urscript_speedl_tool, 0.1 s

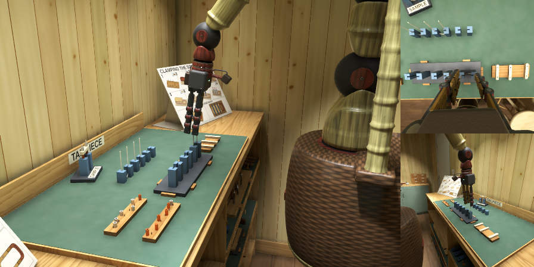R -20 305 1084, -14 99 2, 26 2 96, 41. Camera 444, 0 29 96, 100 0 0

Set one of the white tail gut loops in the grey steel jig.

speedl(in_tool([-0.006, 0.000, 0.025, 0.00, 0.00, 0.00]), a=5)
rq_move(195)
